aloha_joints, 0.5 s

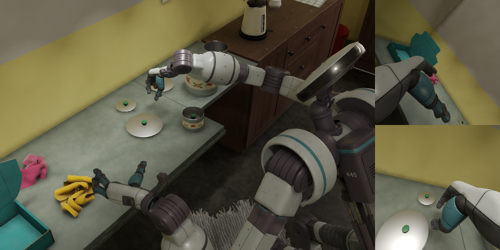R joints 113 8 -66 77 42 -78 68, 912 198 124, 5 28 -96, 100 -1 5, 22, tips 21 28 153, 22 88 155, 9 54 93. L joints 27 37 82 133 72 -84 79, 412 648 313, 88 -43 -20, -42 -90 6, 119, tips 21 13 152, 30 -130 154, 6 -130 154. Torso joints 283. Base. Camera -382 1009 1205, 60 -47 -64, -62 -79 0
[0.469, 0.642, 1.426, 2.317, 1.264, -1.472, 1.382, 1.00, 0.021, 0.013, 0.152, 0.030, -0.130, 0.154, 0.006, -0.130, 0.154, 1.972, 0.139, -1.143, 1.350, 0.739, -1.353, 1.183, 0.19, 0.021, 0.028, 0.153, 0.022, 0.088, 0.155, 0.009, 0.054, 0.093, 0.283, 0.000, 0.000, 0.000]

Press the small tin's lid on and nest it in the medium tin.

[0.470, 0.642, 1.426, 2.317, 1.266, -1.472, 1.382, 1.00, 0.021, 0.013, 0.152, 0.030, -0.130, 0.154, 0.006, -0.130, 0.154, 2.005, -0.063, -1.145, 0.864, 0.752, -1.046, 1.175, 0.19, 0.021, 0.029, 0.153, 0.022, 0.088, 0.154, 0.009, 0.054, 0.093, 0.283, 0.000, 0.000, 0.000]
